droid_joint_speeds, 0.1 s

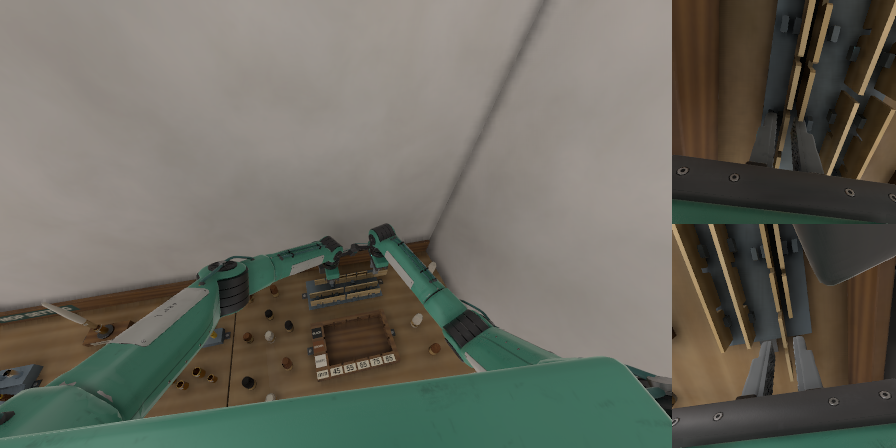R joints 27 15 -29 70 25 -89 -75, 615 -221 74, 0 0 -100, 100 9 0, 20. L joints 55 -3 -96 43 67 -62 -32, 610 -43 34, 0 0 -100, -100 -9 0, 16. Torso joints 891. Base. Head -6 47. Camera 136 -11 881, 68 -7 -73, -11 -99 0

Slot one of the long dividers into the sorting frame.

[0.00, 0.00, 0.00, 0.00, 0.00, 0.00, 0.00, 0.82, 0.00, -0.02, 0.00, -0.04, 0.01, -0.02, -0.01, 1.00, 0.000, 0.000, 0.000, 0.00, 0.00, 0.00]
